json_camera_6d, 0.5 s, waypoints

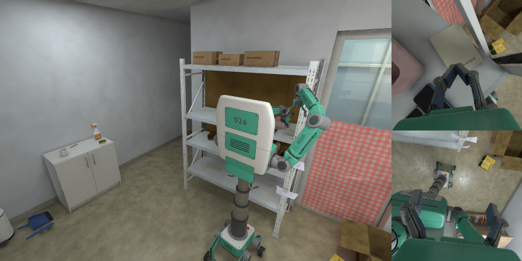R 808 -120 1500, 0 92 39, 73 26 -63, 116. L 938 -37 1890, 48 75 45, 27 36 -89, 0. Base. Camera 1269, -1 -92 -39
{"right": {"position": [0.808, -0.120, 1.500], "rotation": [0.684, -0.284, 0.672, 0.729, 0.261, -0.633], "gripper": 0.116}, "left": {"position": [0.938, -0.037, 1.890], "rotation": [0.836, -0.547, 0.029, 0.268, 0.363, -0.892], "gripper": 0.000}, "base": [0.000, 0.000, 0.000]}

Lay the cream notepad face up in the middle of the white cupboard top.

{"right": {"position": [0.807, -0.121, 1.500], "rotation": [0.684, -0.285, 0.671, 0.729, 0.260, -0.633], "gripper": 0.116}, "left": {"position": [0.962, -0.029, 1.892], "rotation": [0.828, -0.561, -0.002, 0.251, 0.374, -0.893], "gripper": 0.000}, "base": [0.000, 0.000, 0.000]}
